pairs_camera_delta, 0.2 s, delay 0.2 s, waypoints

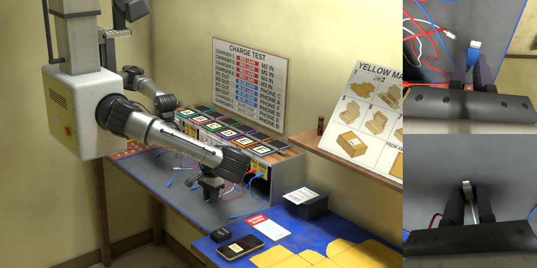R 37 246 2024, 0 92 39, -69 -28 67, 23. L -141 36 2173, 1 92 39, -89 19 -42, 15. Camera 1854, 0 -92 -39

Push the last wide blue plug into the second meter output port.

R: position x=+0 y=+0 z=-1 rotation rx=+0.0 ry=-0.4 rz=-0.2 | L: position x=-1 y=-7 z=+19 rotation rx=-0.1 ry=-24.9 rz=-10.0 grip=-15
